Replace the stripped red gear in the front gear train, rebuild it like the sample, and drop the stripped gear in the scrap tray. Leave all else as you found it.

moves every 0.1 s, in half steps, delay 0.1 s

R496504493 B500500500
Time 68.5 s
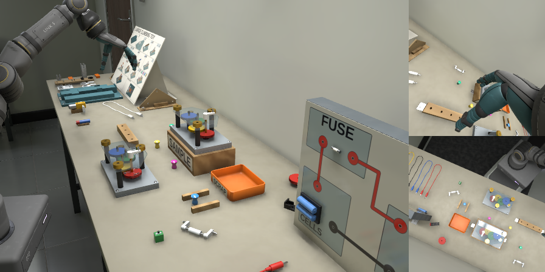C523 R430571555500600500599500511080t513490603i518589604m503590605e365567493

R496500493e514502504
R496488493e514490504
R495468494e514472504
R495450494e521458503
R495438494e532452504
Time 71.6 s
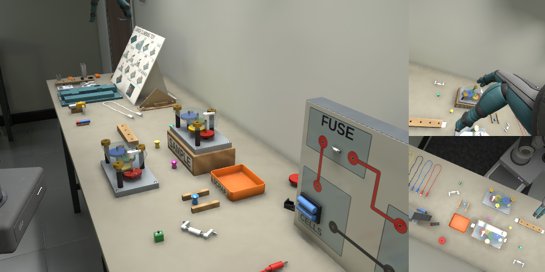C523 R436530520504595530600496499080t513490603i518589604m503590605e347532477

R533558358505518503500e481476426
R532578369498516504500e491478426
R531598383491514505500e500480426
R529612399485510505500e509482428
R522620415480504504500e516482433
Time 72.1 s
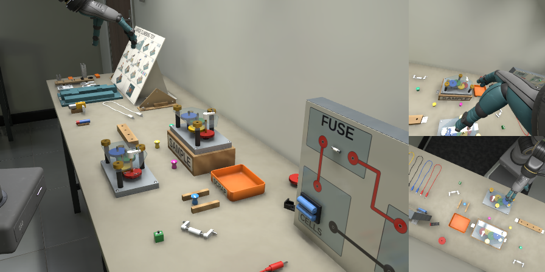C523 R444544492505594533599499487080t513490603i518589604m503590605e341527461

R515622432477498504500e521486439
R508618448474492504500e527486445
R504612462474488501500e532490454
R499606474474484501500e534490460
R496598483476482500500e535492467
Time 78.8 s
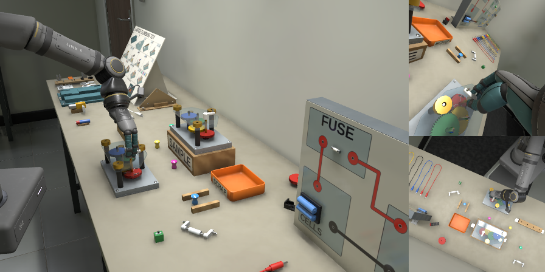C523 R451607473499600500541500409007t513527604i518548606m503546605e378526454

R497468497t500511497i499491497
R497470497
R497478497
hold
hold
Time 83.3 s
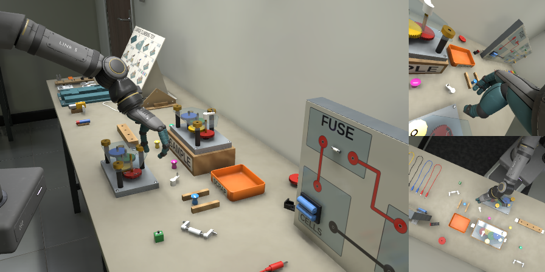C523 R465602467500600500587500451035t512515604i518563606m503563605e375525450

R382496465498476501500
R409528471498480501500
R442548482500486503500t500503500i500497500m501498500
R472552489501492502500t500504500m501499500
R489542496t500503500m500498500
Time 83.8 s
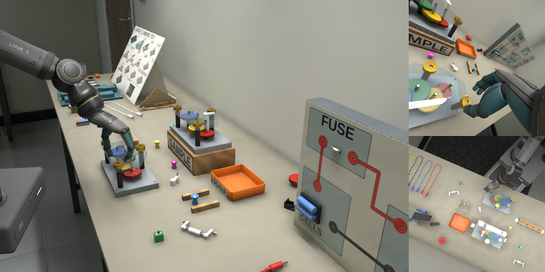C523 R446604462500600500593500464033t513516604i518562606m503562605e351523447

R495526497t500504499i500497499m500499500
Rt501500500i501500500
R497504497t500499500i500501500
hold
Rt500499500
R497500503
R493500522
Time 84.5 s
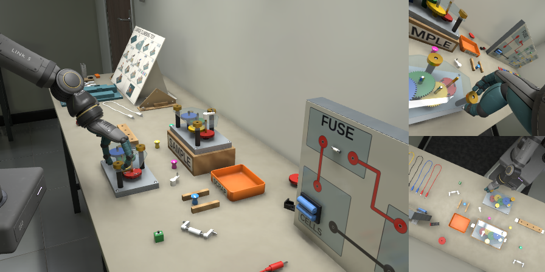C523 R445608462500600500594500465030t513518604i518561605m504561605e352523447

R493500541
R514500528
R533500498m500497500
R525500449
R496500422m500499500
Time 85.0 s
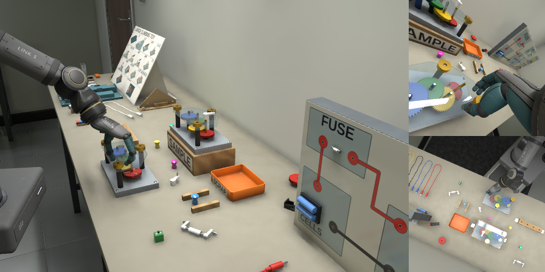C523 R448608466500600500594500465030t513518604i518561605m503561605e356523448

R459500440
R442500479t495504500
R463500537t496505500
R498500571
R537502555
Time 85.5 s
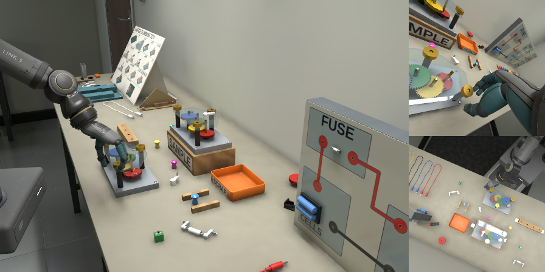C523 R442608460500600500594500465031t513517605i517562605m504560605e348524447

R551502516i501493499
R531502460m501495499
R497500423t500499500i500499500
R457500442
R442500479t495504499
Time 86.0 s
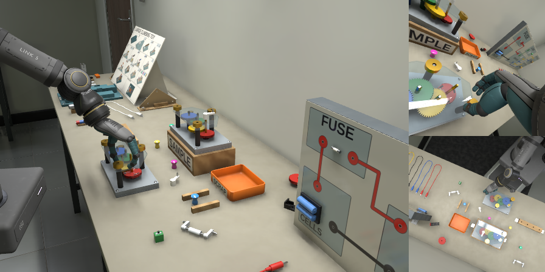C523 R448608462500600500594500465033t517515605i518560605m504560605e355523448

R463500537t497505499
R498500571t499502500
R537502555
R551502516i501493499m500499500
R531502460m500495499
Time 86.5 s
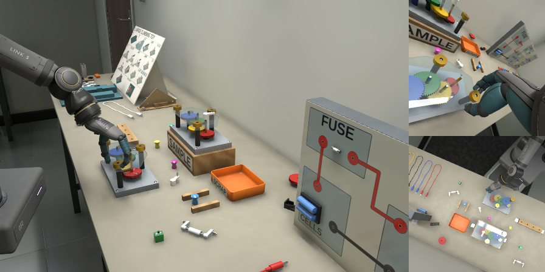C523 R444608466500600500594500465033t512518605i517563606m503565606e352523448

R497500423i500499500
R457498442
R442500479t495504499i500501500
R463500537t497505499
R499500569t500501499
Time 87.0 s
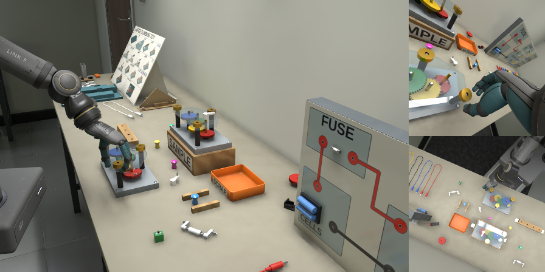C523 R444608458500600501594500465031t513517605i518560605m503560605e349524448

R537500555
R551502516i501493500m501499500
R531502460
R497500423i500499500
R459500440t500500501
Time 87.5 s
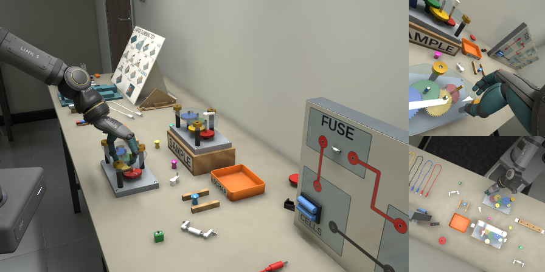C523 R449608465500600500594500465030t513518604i518561605m504561605e356523449

R442500479
R463500537t496505500
R498500571t499502500
R537502555
R551502516i501493500
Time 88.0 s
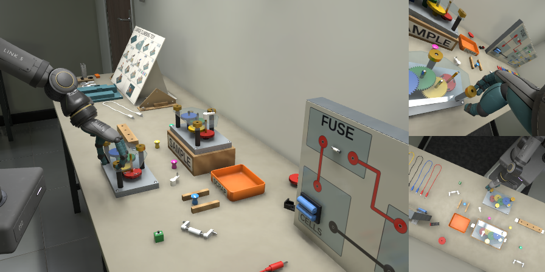C523 R443608462500600500594500465034t512518605i517567606m504562606e349524448

R531502460i500497500m500495499
R496500425i500499500
R457498442
R442500479i500501500
R465500536t496505499
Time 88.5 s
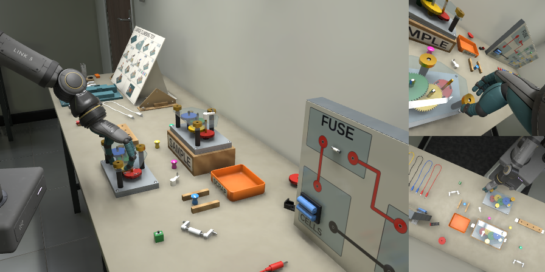C523 R446608459500600500594500465033t516514605i518560605m503560605e352523449

R499500569t499501500
R537500555
R551502516i501493499
R531502460m501495499
R497500423i500499500
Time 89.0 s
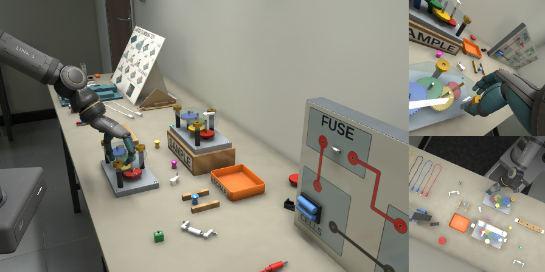C523 R447608466500600500594500465031t512518605i518561605m503562606e354523449

R457500442
R442500479t495504499m500501500
R463500537t496505499
R498500571t499502499
R537502555
